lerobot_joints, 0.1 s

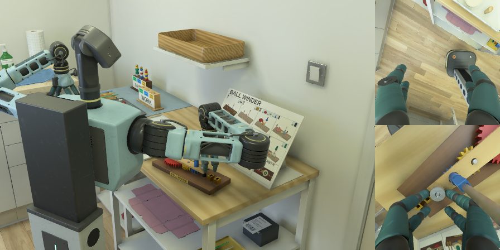R joints 73 67 -76 123 -97 92 -159, 398 -246 871, 1 0 -100, 83 55 0, 29, tips 18 -23 131, 19 23 131, -19 22 131, -19 -22 131. L joints 80 96 -48 128 -68 114 -54, 302 370 1046, 0 0 -100, 0 -100 0, 112, tips 19 66 131, 19 -66 131, -19 -66 131, -19 66 131. Torso joints 627. Base. Camera -819 -806 1620, 81 43 -40, 47 -88 0
{"right_j1.pos": 73.2, "right_j2.pos": 67.4, "right_j3.pos": -76.0, "right_j4.pos": 123.4, "right_j5.pos": -96.8, "right_j6.pos": 92.0, "right_j7.pos": -158.6, "right_grip.pos": 26, "right_thumb_x.pos": 18.4, "right_thumb_y.pos": -22.8, "right_thumb_z.pos": 131.0, "right_index_x.pos": 18.6, "right_index_y.pos": 22.5, "right_index_z.pos": 131.1, "right_middle_x.pos": -18.6, "right_middle_y.pos": 21.9, "right_middle_z.pos": 130.7, "right_ring_x.pos": -18.6, "right_ring_y.pos": -21.9, "right_ring_z.pos": 130.8, "left_j1.pos": 79.8, "left_j2.pos": 96.5, "left_j3.pos": -48.2, "left_j4.pos": 127.7, "left_j5.pos": -68.4, "left_j6.pos": 113.7, "left_j7.pos": -53.7, "left_grip.pos": 100, "left_thumb_x.pos": 18.6, "left_thumb_y.pos": 66.1, "left_thumb_z.pos": 131.0, "left_index_x.pos": 18.6, "left_index_y.pos": -66.1, "left_index_z.pos": 131.1, "left_middle_x.pos": -18.6, "left_middle_y.pos": -66.1, "left_middle_z.pos": 131.1, "left_ring_x.pos": -18.6, "left_ring_y.pos": 66.1, "left_ring_z.pos": 131.0, "t1.pos": 626.5, "forward.pos": 0.0, "left.pos": 0.0, "turn_left.pos": 0.0}

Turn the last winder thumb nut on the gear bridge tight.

{"right_j1.pos": 73.4, "right_j2.pos": 67.1, "right_j3.pos": -76.1, "right_j4.pos": 123.2, "right_j5.pos": -96.8, "right_j6.pos": 92.2, "right_j7.pos": -160.9, "right_grip.pos": 27, "right_thumb_x.pos": 18.4, "right_thumb_y.pos": -23.1, "right_thumb_z.pos": 131.1, "right_index_x.pos": 18.6, "right_index_y.pos": 23.4, "right_index_z.pos": 131.1, "right_middle_x.pos": -18.6, "right_middle_y.pos": 22.5, "right_middle_z.pos": 130.9, "right_ring_x.pos": -18.6, "right_ring_y.pos": -22.9, "right_ring_z.pos": 130.8, "left_j1.pos": 79.8, "left_j2.pos": 96.5, "left_j3.pos": -48.2, "left_j4.pos": 127.7, "left_j5.pos": -68.4, "left_j6.pos": 113.8, "left_j7.pos": -53.7, "left_grip.pos": 100, "left_thumb_x.pos": 18.6, "left_thumb_y.pos": 66.1, "left_thumb_z.pos": 131.0, "left_index_x.pos": 18.6, "left_index_y.pos": -66.1, "left_index_z.pos": 131.1, "left_middle_x.pos": -18.6, "left_middle_y.pos": -66.1, "left_middle_z.pos": 131.1, "left_ring_x.pos": -18.6, "left_ring_y.pos": 66.1, "left_ring_z.pos": 131.0, "t1.pos": 626.5, "forward.pos": 0.0, "left.pos": 0.0, "turn_left.pos": 0.0}
